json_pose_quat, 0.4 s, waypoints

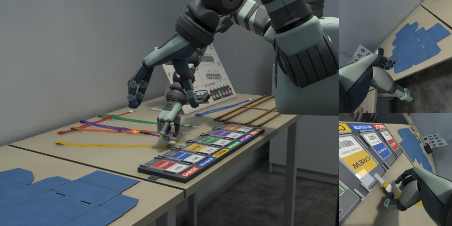R 433 -92 27, 0 0 -100, 38 92 0, 16, tips 14 19 90, 14 59 91, 5 36 62, -8 34 55. L 327 457 270, 0 0 -100, -100 0 0, 81, tips 13 10 103, 18 -89 104, 3 -90 105, -11 -90 102. Base. Camera 173 1155 427, 20 -95 -24, -98 -20 -2
{"right": {"position": [0.433, -0.092, 0.027], "rotation": [0.000, 0.195, 0.981, -0.002], "gripper": 0.016, "thumb": [0.014, 0.019, 0.090], "index": [0.014, 0.059, 0.091], "middle": [0.005, 0.036, 0.062], "ring": [-0.008, 0.034, 0.055]}, "left": {"position": [0.327, 0.457, 0.270], "rotation": [0.001, 0.707, -0.707, 0.000], "gripper": 0.081, "thumb": [0.013, 0.010, 0.103], "index": [0.018, -0.089, 0.104], "middle": [0.003, -0.090, 0.105], "ring": [-0.011, -0.090, 0.102]}, "base": [0.000, 0.000, 0.000]}

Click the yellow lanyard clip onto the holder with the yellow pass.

{"right": {"position": [0.422, -0.088, 0.027], "gripper": 0.009, "thumb": [0.014, 0.024, 0.090], "index": [0.014, 0.054, 0.091], "middle": [0.005, 0.037, 0.061]}, "left": {"position": [0.327, 0.458, 0.270]}}
